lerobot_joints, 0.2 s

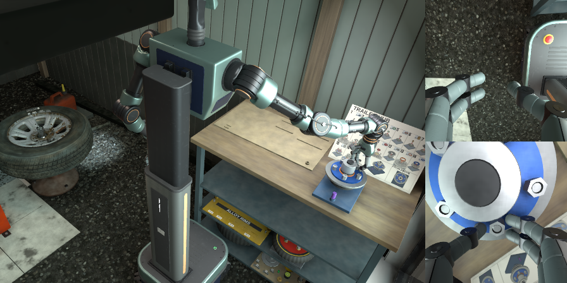R joints 38 42 37 32 -85 -83, 500 -628 978, -1 1 -100, 62 78 0, 25, tips 0 -22 146, 12 20 147, -12 20 147. L joints -32 8 73 0 -41 90, 104 329 660, -2 12 -99, -8 -99 -12, 30, tips 0 24 145, 12 -23 147, -12 -23 147. Torso joints 886. Base. Camera -906 -781 2028, 64 45 -62, 61 -79 6
{"right_j1.pos": 38.5, "right_j2.pos": 41.7, "right_j3.pos": 37.4, "right_j4.pos": 31.7, "right_j5.pos": -85.5, "right_j6.pos": -83.4, "right_grip.pos": 20, "right_thumb_x.pos": 0.0, "right_thumb_y.pos": -21.5, "right_thumb_z.pos": 145.9, "right_index_x.pos": 11.5, "right_index_y.pos": 20.4, "right_index_z.pos": 146.7, "right_middle_x.pos": -11.5, "right_middle_y.pos": 20.4, "right_middle_z.pos": 146.9, "left_j1.pos": -32.4, "left_j2.pos": 8.2, "left_j3.pos": 72.6, "left_j4.pos": 0.1, "left_j5.pos": -41.5, "left_j6.pos": 89.5, "left_grip.pos": 23, "left_thumb_x.pos": 0.0, "left_thumb_y.pos": 24.0, "left_thumb_z.pos": 145.4, "left_index_x.pos": 11.5, "left_index_y.pos": -22.7, "left_index_z.pos": 146.7, "left_middle_x.pos": -11.5, "left_middle_y.pos": -22.7, "left_middle_z.pos": 146.7, "t1.pos": 885.9, "forward.pos": 0.0, "left.pos": 0.0, "turn_left.pos": 0.0}

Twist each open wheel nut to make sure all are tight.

{"right_j1.pos": 38.6, "right_j2.pos": 41.5, "right_j3.pos": 36.9, "right_j4.pos": 31.6, "right_j5.pos": -84.9, "right_j6.pos": -83.5, "right_grip.pos": 20, "right_thumb_x.pos": 0.0, "right_thumb_y.pos": -21.6, "right_thumb_z.pos": 145.9, "right_index_x.pos": 11.5, "right_index_y.pos": 20.0, "right_index_z.pos": 146.7, "right_middle_x.pos": -11.5, "right_middle_y.pos": 20.0, "right_middle_z.pos": 146.9, "left_j1.pos": -32.4, "left_j2.pos": 8.2, "left_j3.pos": 72.6, "left_j4.pos": 0.1, "left_j5.pos": -41.4, "left_j6.pos": 89.6, "left_grip.pos": 24, "left_thumb_x.pos": 0.0, "left_thumb_y.pos": 24.3, "left_thumb_z.pos": 145.5, "left_index_x.pos": 11.5, "left_index_y.pos": -23.0, "left_index_z.pos": 146.8, "left_middle_x.pos": -11.5, "left_middle_y.pos": -23.0, "left_middle_z.pos": 146.8, "t1.pos": 885.9, "forward.pos": 0.0, "left.pos": 0.0, "turn_left.pos": 0.0}
